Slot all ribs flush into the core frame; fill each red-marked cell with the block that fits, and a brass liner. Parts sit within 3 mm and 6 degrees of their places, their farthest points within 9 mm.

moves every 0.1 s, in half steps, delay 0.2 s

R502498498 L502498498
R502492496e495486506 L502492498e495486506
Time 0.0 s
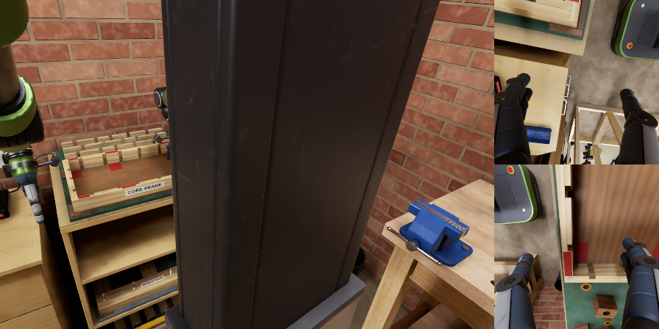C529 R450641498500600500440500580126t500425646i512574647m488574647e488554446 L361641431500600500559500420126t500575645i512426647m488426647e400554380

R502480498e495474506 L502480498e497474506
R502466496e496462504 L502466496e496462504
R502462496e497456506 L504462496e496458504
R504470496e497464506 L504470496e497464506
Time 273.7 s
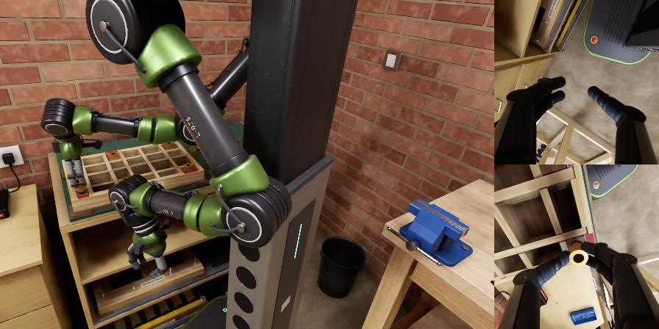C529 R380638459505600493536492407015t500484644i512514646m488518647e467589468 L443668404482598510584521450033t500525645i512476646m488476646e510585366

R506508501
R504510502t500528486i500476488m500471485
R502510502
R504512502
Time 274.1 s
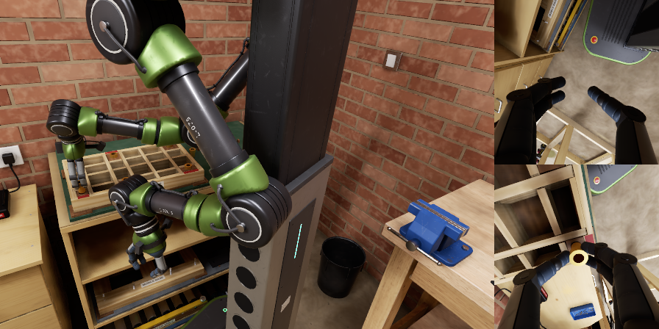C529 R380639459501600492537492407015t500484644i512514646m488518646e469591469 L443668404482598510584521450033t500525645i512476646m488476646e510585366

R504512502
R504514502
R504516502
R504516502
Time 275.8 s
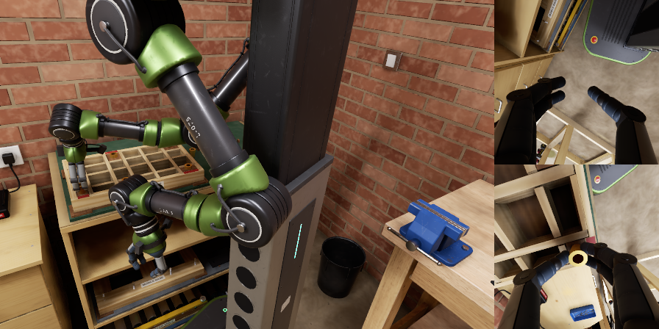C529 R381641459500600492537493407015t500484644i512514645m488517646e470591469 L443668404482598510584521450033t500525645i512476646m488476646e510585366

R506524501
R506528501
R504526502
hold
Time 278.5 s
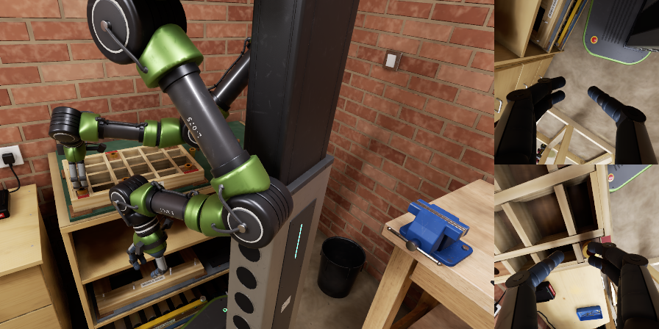C529 R379641464497600501537502407034t500473645i512524645m488524645e469591469 L443668404482598511584521450033t500525645i512476646m488476646e510585366

R504514506i500506504
R500500504m500506504
R500496502i500507504m500506504
Rm500506503
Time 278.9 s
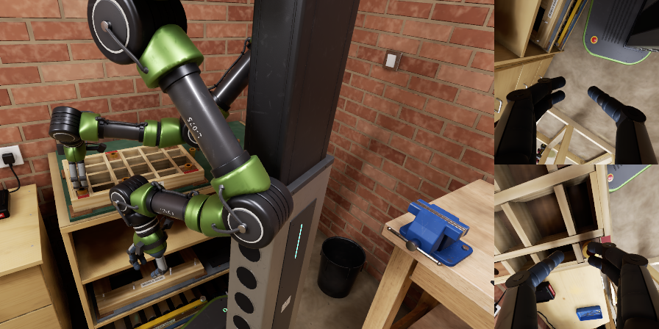C529 R378641464498600502537502407035t500473645i512525646m488525646e469591469 L443668404482598511584521450033t500525645i512476646m488476646e510585366

Ri500505502
Rm500504501
hold
Rm500503500
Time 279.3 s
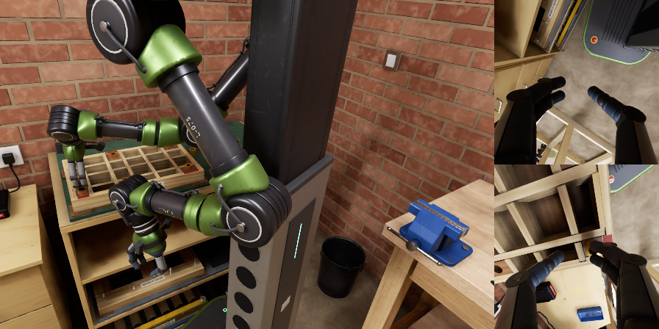C529 R378640464498600503537503407038t500473645i512528648m488527648e469590469 L443668404482598510584521450033t500525645i512476646m488476646e510585366

R508496505t500493500i500510500m500510499
R515480515i500511499m500511499
R535470537i500511499m500507499
R558468567i500501499m500500499
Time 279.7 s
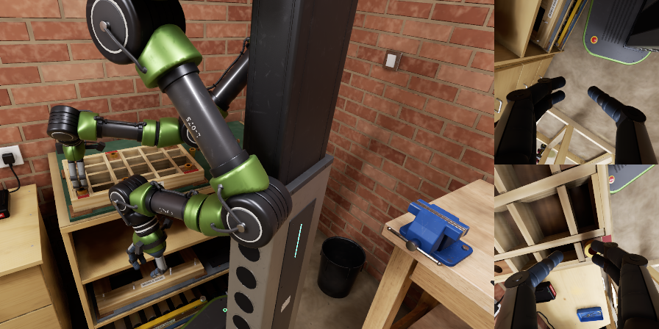C529 R379640465498600503537503407049t500468645i512534648m488535648e469591469 L443668404482598510584521450033t500525645i512476646m488476646e510585366

R582478593i500497499m500497499
R596488610i500495499m500497499
R602494618
R604498620498500498500
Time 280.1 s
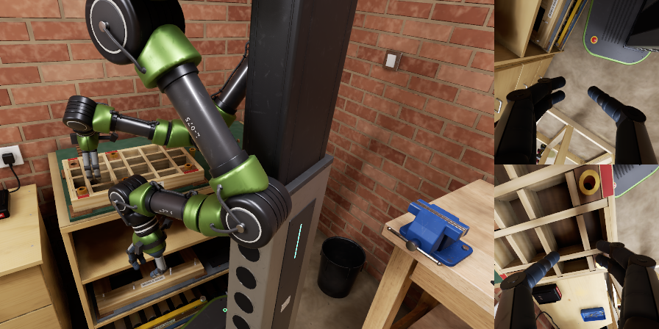C529 R389635477498600503537504407052t500466645i512535647m488535647e480598475 L443668404482598511584521450033t500525645i512476646m488476646e510585366

R606498620
R606500620
R606500620
R604500620
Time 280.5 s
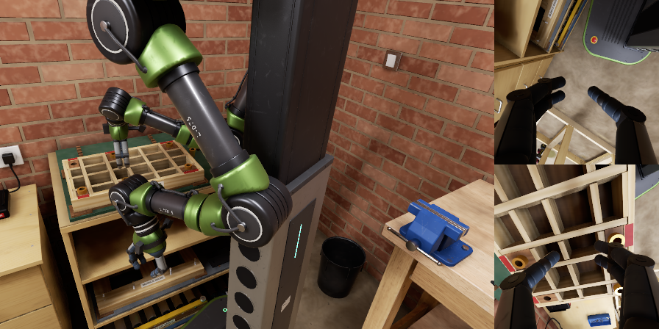C529 R408635499498600502537502407051t500466645i512534646m488534646e496605483 L443668404482598511584521450033t500525645i512476646m488476646e510585366

R604500620500500498500
R604500620
R604500620
R604500620500500500500
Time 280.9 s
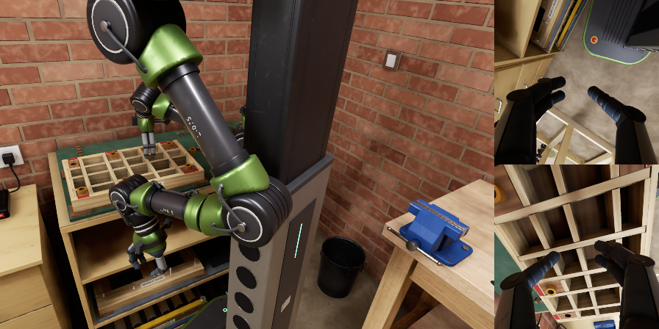C529 R425635518499600501537501407051t500466645i512534646m488534646e510609486 L443668404482598510584521450033t500525645i512476646m488476646e510585366

R604500620
R604502620500500500500
R600512614500500498500
R591528605
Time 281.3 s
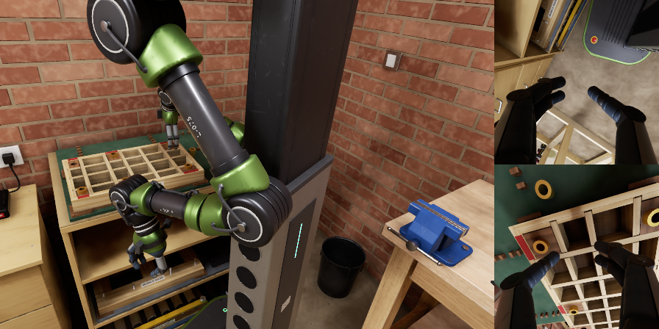C529 R439635536499600500537501407051t500466645i512534646m488534646e520610485 L443668404482598510584521450033t500525645i512476646m488476646e510585366

R573544582
R547556552
R524550524
R509532507
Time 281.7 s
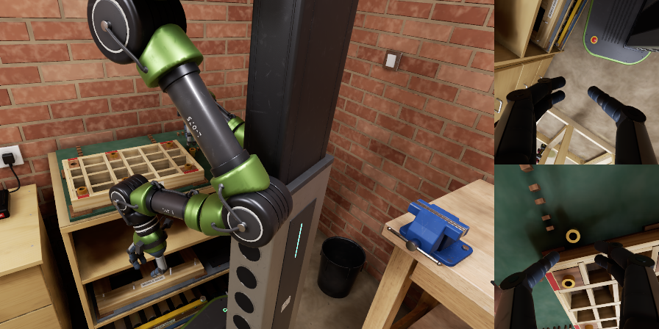C529 R452641550499600500537500407051t500466645i512534646m488534646e524610484 L443668404482598510584521450033t500525645i512476646m488476646e510585366

R502514502
hold
hold
hold
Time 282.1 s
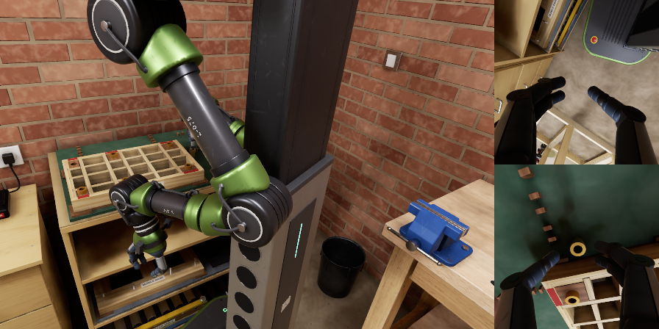C529 R453645551500600500537500407051t500466645i512534646m488534646e525610483 L443668404482598510584521450033t500525645i512476646m488476646e510585366

hold
hold
R500500498
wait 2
R498510498t500505500i500495500m500495500
R498520498
R498530498i500495500
R500530498t500505500i500495500m500496500
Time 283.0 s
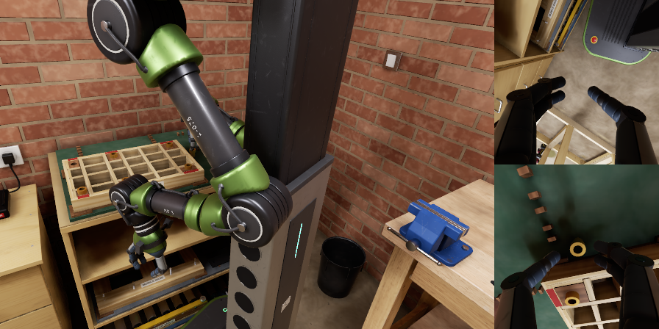C529 R452647551500600500537500407043t500470645i512530647m488530646e525610483 L443668404482598510584521450033t500525645i512476646m488476646e510585366

R500526498t500505500i500495500m500496500
R502520498t500505500i500495500m500496500
R502512498t500505500i500495500m500496500
Rt500504500i500495500m500496500
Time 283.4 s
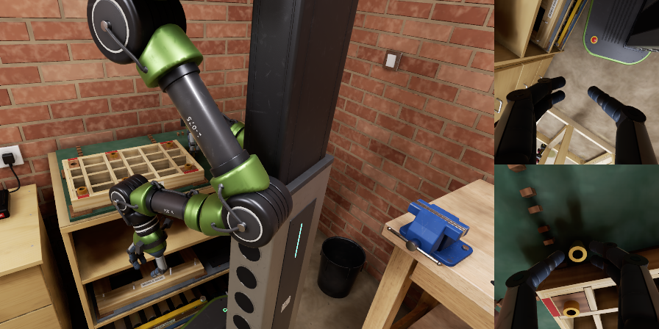C529 R452651551500600500537500407033t500475645i512524647m488526646e526610482 L443668404482598510584521450033t500525645i512476646m488476646e510585366

R500502500t500504500i500495500m500496500
Rt500504500i500495500m500496500
Rt500504500i500495500m500496500
Rt500504500i500495500m500496500
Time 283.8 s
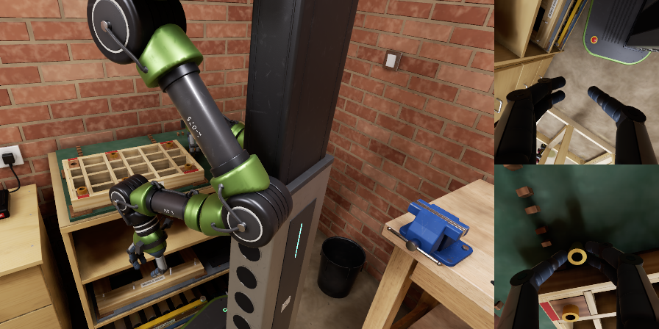C529 R452652551500600500537500407024t500479645i512520647m488522646e526610482 L443668404482598510584521450033t500525645i512476646m488476646e510585366

Rt500505500i500495500m500496500
Rt500499500i500500499m500496500
Rt500501499i500498499m500499500
R500498500t500514494i500489496m500491497
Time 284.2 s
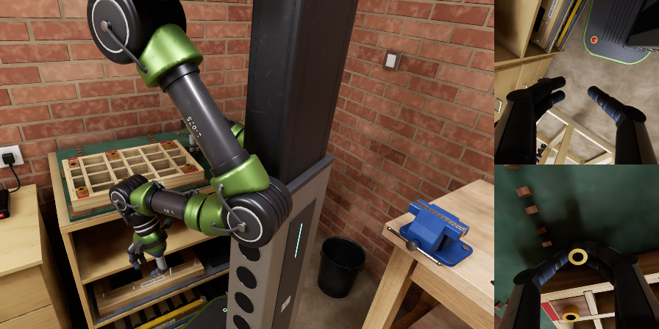C529 R452652551500600500537500407020t500481646i512517647m488519647e526610482 L443668404482598510584521450033t500525645i512476646m488476646e510585366

R500486500t500526487i500480492m500483493
R500466498t500524489m500483493
R492434495t500521490i500480492m500483493
R477408488498496500500m500482493
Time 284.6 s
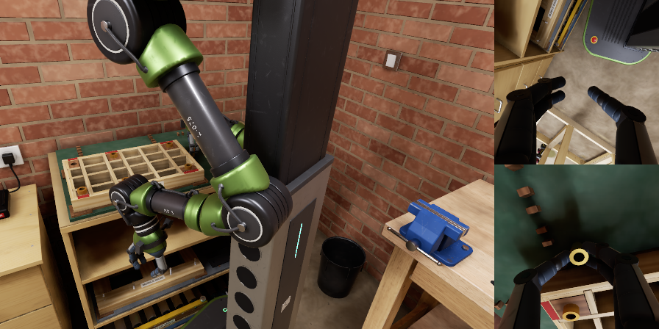C529 R452650551500600500537500407015t500485644i512516646m488518646e526610482 L443668404482598510584521450033t500525645i512476646m488476646e510585366

R443402471498488500500t500522490i500479491m500481492
R408412454496480498500t500524488i500476490m500479491
R378440436496474498500t500527485i500474488m500476489
R361464427496470496500t500528484i500473487m500475488
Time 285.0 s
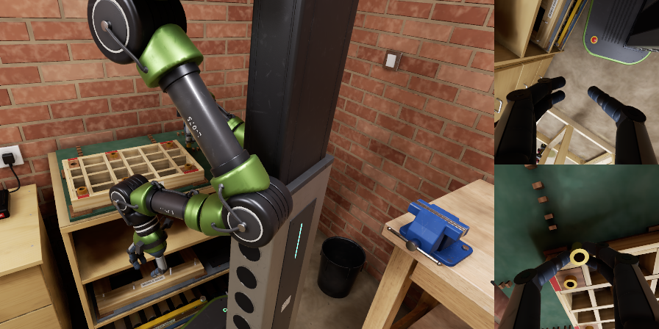C529 R445636547500600500542500409014t500485644i512516646m488517646e520610486 L443668404482598510584521450033t500525645i512476646m488476646e510585366

R353484424498468498500
R351492422498466498500
R349496422498466498500
R349498420496466498500
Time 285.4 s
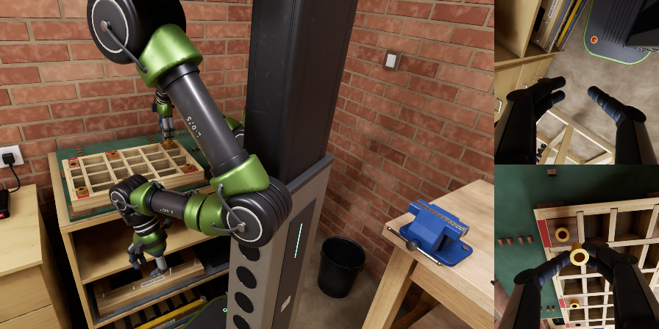C529 R422632536502600498557498418014t500486643i512516646m488517646e505607491 L443668404482598510584521450033t500525645i512476646m488476646e510585366

R349498420496468498500
R351498420496468498500
R351498422498468498500
R351498422498468498500
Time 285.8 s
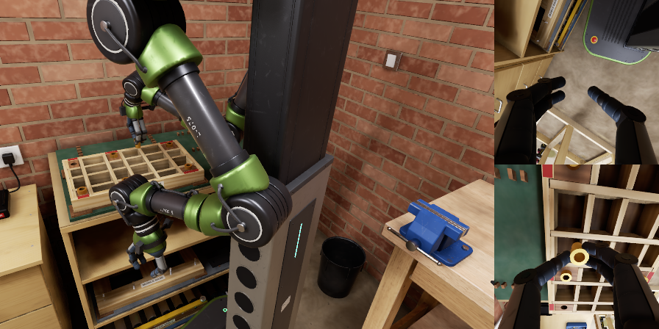C529 R395632522505600497572494431014t500486643i512516646m488517646e487602493 L443668404482598510584521450033t500525645i512476646m488476646e510585366

R351498422498466498500
R351500424498468498500
R357504426498472500500
R368510431498478500500
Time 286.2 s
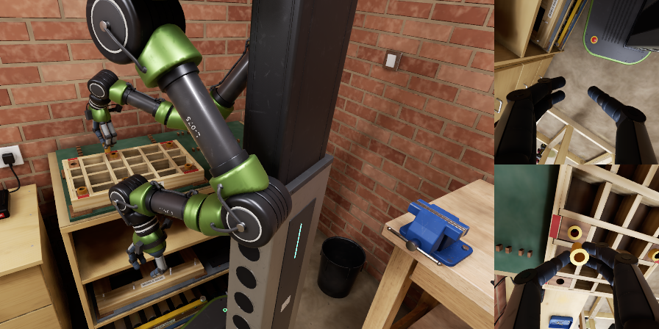C529 R370632509508600497583492445014t500486643i512516646m488517646e468591491 L443668404482598510584521450033t500525645i512476646m488476646e510585366

R401524446500486502500
R435532465
R468530483
hold
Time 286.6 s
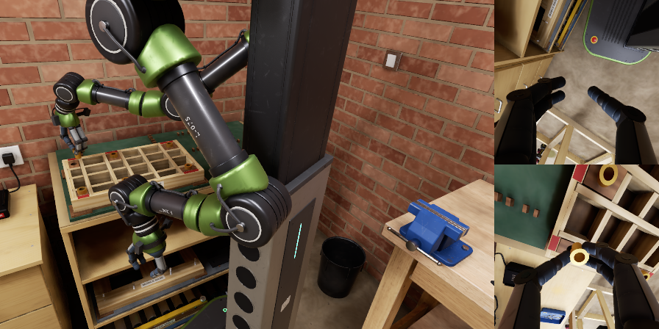C529 R354636500509600498587491452014t500486643i512516646m488517646e452577488 L443668404482598510584521450033t500525645i512476646m488476646e510585366

Rt500527485i500472486
Rt500522489i500476489m500479490
Rt500518492i500480491m500482492
hold
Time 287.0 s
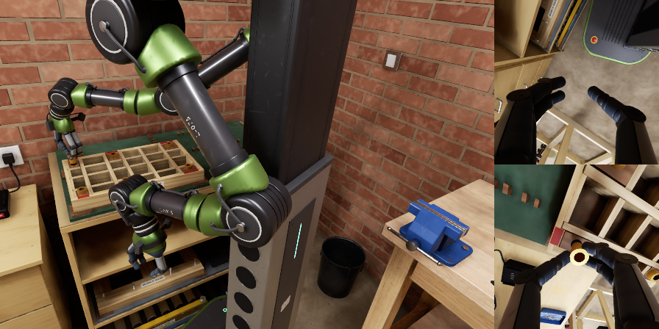C529 R353638500508600498588492452014t500485643i512516646m488517646e451575488 L443668404482598510584521450033t500525645i512476646m488476646e510585366

Rt500519492
hold
R504498504
hold
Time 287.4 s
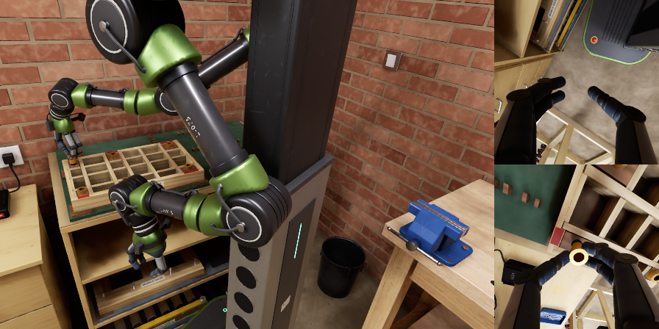C529 R353638500507600498588492452015t500484644i512515646m488517645e451575488 L443668404482598510584521450033t500525645i512476646m488476646e510585366

hold
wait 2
R504498500500500502500
R506500498502500504500
R506504498502498506500
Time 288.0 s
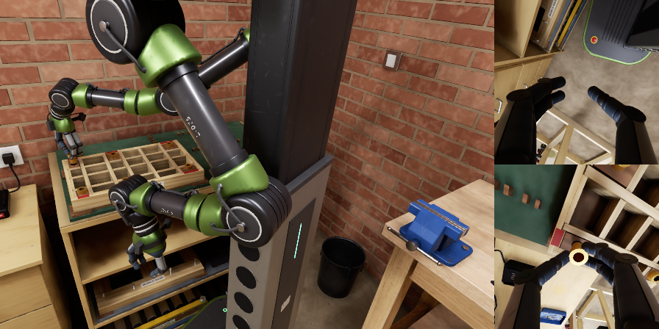C529 R353638501507600498588492452015t500484644i512515646m488517645e451575488 L443668404482598510584521450033t500525645i512476646m488476646e510585366

R506508498
R504510500
R504512500
R504514500
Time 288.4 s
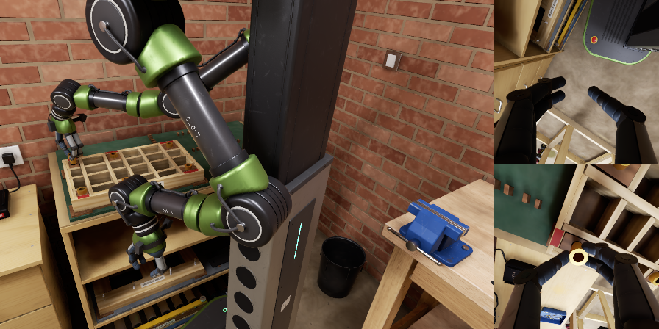C529 R354639500505600499588495453015t500484644i512515646m488517645e453577488 L443668404482598510584521450033t500525645i512476646m488476646e510585366

R504514502
R506516500t500523489i500478490m500481492
R506518500t500526487i500476489m500479490
R506520500t500529485i500474487m500476489
